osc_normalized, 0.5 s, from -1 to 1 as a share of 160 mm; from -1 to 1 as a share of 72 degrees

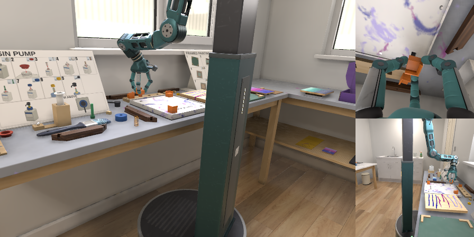R 370 -67 839, 0 0 -100, 52 85 0, 33, tips 0 -25 152, 22 13 152, -21 12 152. Base. Camera -386 896 1086, 46 -83 -31, -87 -49 5

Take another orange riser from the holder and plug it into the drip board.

[-0.005, 0.000, -0.138, 0.000, 0.000, 0.000, 0.75, 0.000, 0.000, 0.000, 0.000, 0.000, 0.000, 0.000, 0.000, 0.000, 0.000, 0.000, 0.000]
